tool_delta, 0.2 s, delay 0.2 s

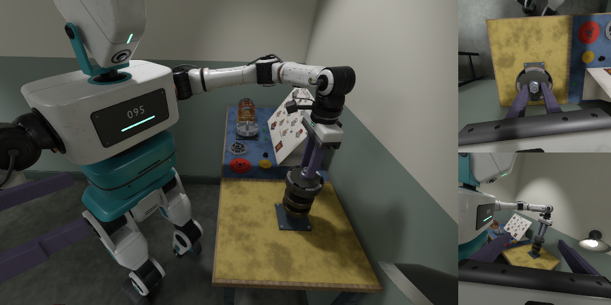R -229 247 199, 76 7 65, 65 -14 -75, 128. L 237 414 463, 0 100 0, -7 0 100, 35. Base. Camera 649, 1 61 79, 100 -1 0

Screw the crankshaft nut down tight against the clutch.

R500500500 L500500500499500392500
